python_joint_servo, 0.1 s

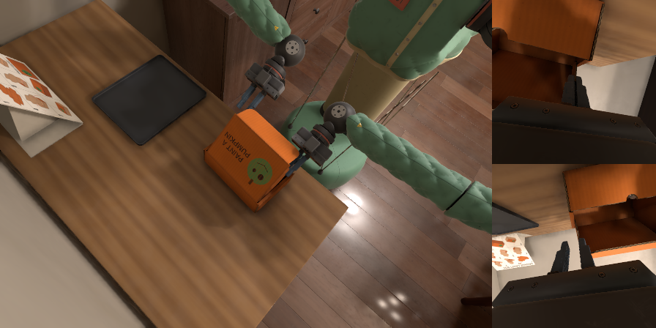R joints 97 51 -124 141 8 -82 107, 638 -177 142, 87 1 -49, -3 100 -3, 19. L joints 81 37 -108 130 3 -88 103, 692 42 114, 91 -5 -41, 6 100 -1, 2. Torso joints 621. Base. Camera 1078 120 866, -38 -21 -90, -67 74 11
right.servo_j([1.697, 0.885, -2.158, 2.467, 0.138, -1.435, 1.876])
right.gripper.move(0.019)
left.servo_j([1.407, 0.645, -1.879, 2.269, 0.048, -1.533, 1.802])
left.gripper.move(0.002)
torso.move(0.621)
base.move(0.000, 0.000, 0.000)

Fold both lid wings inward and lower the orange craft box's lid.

right.servo_j([1.796, 0.968, -2.181, 2.488, 0.265, -1.252, 1.704])
left.servo_j([1.406, 0.645, -1.879, 2.268, 0.046, -1.532, 1.804])
left.gripper.move(0.000)
